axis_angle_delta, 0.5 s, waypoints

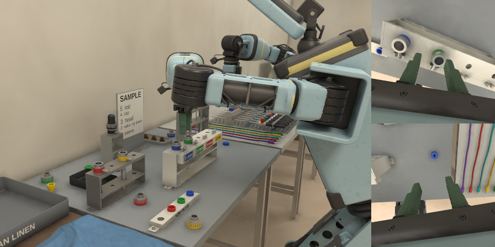R 423 -310 244, 0 0 -100, 0 -100 0, 44. L 487 87 173, 0 0 -100, -1 -100 0, 42. Base. Camera 107 1190 501, 31 -91 -26, -94 -33 2

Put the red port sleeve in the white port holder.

right position: 0.0 0.0 0.0; rotation: -0.91 -0.41 -0.07 0.1
left position: 9.0 17.2 0.9; rotation: 0.38 0.74 0.56 0.2
base: 0.0 0.0 0.0
